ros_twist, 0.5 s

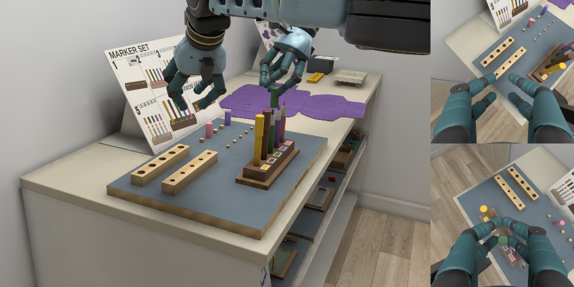R 450 9 228, 31 44 -84, 82 -58 0, 0, tips 19 -6 131, 19 7 131, -19 17 130, -19 -15 131. L 520 250 249, 38 -38 -84, -71 -71 0, 19, tips 19 18 131, 19 -18 131, -19 -18 131, -19 18 131. Base. Camera 151 905 456, 41 -84 -37, -89 -45 3

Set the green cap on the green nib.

right_twist: {linear: {x: 0.001, y: -0.001, z: -0.054}, angular: {x: 0.00, y: 0.00, z: 0.00}}
right_gripper: {position: 0.000}
right_thumb: {thumb_x: 0.000, thumb_y: 0.000, thumb_z: 0.000}
right_index: {index_x: 0.000, index_y: 0.000, index_z: 0.000}
right_middle: {middle_x: 0.000, middle_y: 0.000, middle_z: 0.000}
right_ring: {ring_x: 0.000, ring_y: 0.000, ring_z: 0.000}
left_twist: {linear: {x: 0.000, y: 0.000, z: 0.000}, angular: {x: 0.00, y: 0.00, z: 0.00}}
left_gripper: {position: 0.019}
left_thumb: {thumb_x: 0.000, thumb_y: 0.000, thumb_z: 0.000}
left_index: {index_x: 0.000, index_y: 0.000, index_z: 0.000}
left_middle: {middle_x: 0.000, middle_y: 0.000, middle_z: 0.000}
left_ring: {ring_x: 0.000, ring_y: 0.000, ring_z: 0.000}
cmd_vel: {linear: {x: 0.000, y: 0.000}, angular: {z: 0.000}}
